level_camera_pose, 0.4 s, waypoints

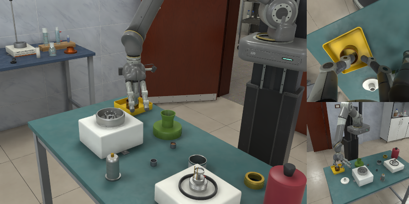R -75 573 1338, 0 100 0, 25 0 -97, 16, tips 0 -21 175, 30 125 157, 0 19 178, -30 124 157. Camera 627, 1 40 92, 100 -2 0
R481643585500600500525500403016t500500500i500500500m500500500r500500500

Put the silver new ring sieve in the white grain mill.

R486632577500600500534500406010t500501499i500499501m500497499r500500501
